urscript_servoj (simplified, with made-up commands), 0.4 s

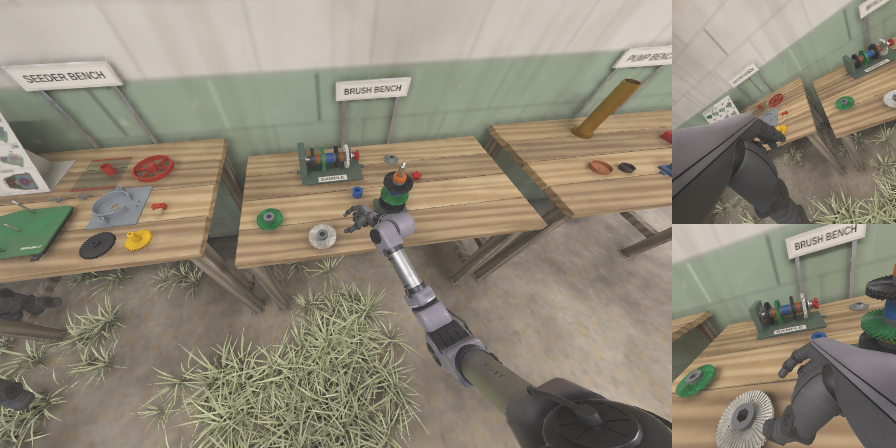R joints 16 14 91 27 -55 49, 631 -292 105, 34 65 -67, 84 -54 -9, 36, tips 15 11 125, 24 81 125, 5 43 74, -11 40 66, -27 38 59. L joints 0 142 119 -62 34 -147, 431 292 461, 0 0 -100, -100 0 0, 96, tips 15 12 123, 26 -105 124, 5 -106 125, -16 -106 122, -40 -102 103. Torso joints 419. Base. Head -27 55. Camera 224 -33 781, 51 -26 -82, -46 -89 0
right: servoj([0.2797, 0.2389, 1.5855, 0.4799, -0.9593, 0.8583])
right: rq_move(158)
right: set_thumb([0.015, 0.011, 0.125])
right: set_index([0.024, 0.081, 0.125])
right: set_middle([0.005, 0.043, 0.074])
right: set_ring([-0.011, 0.040, 0.066])
right: set_little([-0.027, 0.038, 0.059])
left: servoj([0.0063, 2.4785, 2.0793, -1.0861, 0.5938, -2.5743])
left: rq_move(0)
left: set_thumb([0.015, 0.012, 0.123])
left: set_index([0.026, -0.105, 0.124])
left: set_middle([0.005, -0.106, 0.125])
left: set_ring([-0.016, -0.106, 0.122])
left: set_little([-0.040, -0.102, 0.103])
set_torso([0.419])
set_base([0.000, 0.000, 0.0000])
set_head([-0.4789, 0.9590])

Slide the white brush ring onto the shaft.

right: servoj([0.3125, 0.1683, 1.4964, 0.4617, -0.9058, 0.7881])
right: set_index([0.023, 0.082, 0.125])
right: set_little([-0.027, 0.038, 0.060])
left: servoj([0.0065, 2.4766, 2.0797, -1.0857, 0.5935, -2.5744])
set_base([0.000, 0.000, 0.0001])
